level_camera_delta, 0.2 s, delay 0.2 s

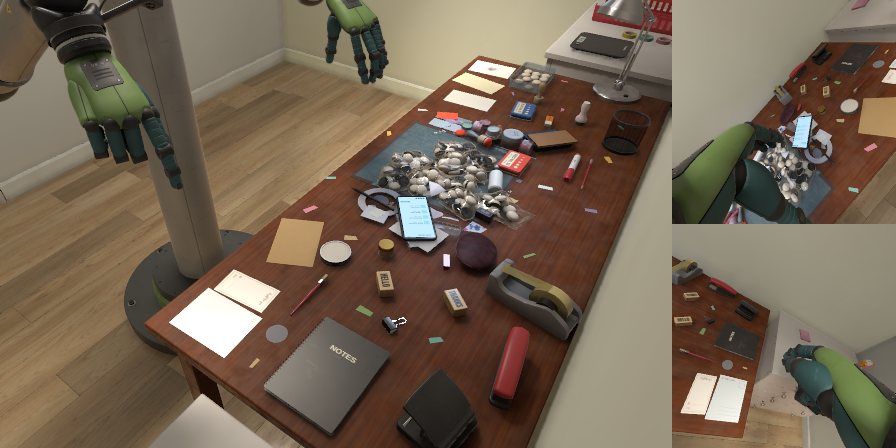R -246 355 532, 0 100 0, 62 0 -79, 0, tips 34 87 99, 29 113 120, 6 40 69, -10 37 66, -23 36 63. L 23 395 926, 0 100 0, -62 0 79, 96, tips 15 12 123, 21 -106 124, 4 -106 125, -13 -107 122, -28 -104 102. Camera 648, 0 65 76, 100 0 0

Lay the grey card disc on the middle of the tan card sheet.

R504513500499499499500t499491495i500497502m500500495r500501493l502501491 L500500500
